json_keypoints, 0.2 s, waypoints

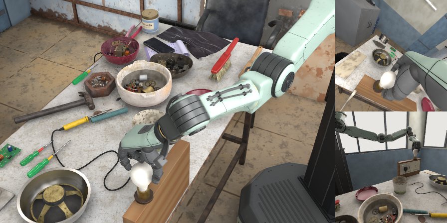R 803 286 304, 0 0 -100, 66 -75 0, 42, tips 20 15 149, 20 98 150, 8 53 89, -13 48 80. Camera 922 969 1104, -20 -73 -66, -96 29 -2
{"arm": {"points": [802.7, 285.8, 423.8, 782.3, 309.1, 303.9, 823.1, 263.1, 303.8], "thumb": [20.0, 14.5, 148.8], "index": [19.7, 97.8, 150.1], "middle": [7.7, 52.6, 88.7], "ring": [-13.2, 48.0, 80.0]}}

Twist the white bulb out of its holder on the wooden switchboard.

{"arm": {"points": [801.9, 285.5, 416.8, 781.9, 308.8, 296.8, 822.4, 263.0, 296.7], "thumb": [19.9, 14.9, 148.8], "index": [19.8, 97.2, 150.1], "middle": [7.7, 52.6, 89.6], "ring": [-13.2, 47.8, 80.0]}}
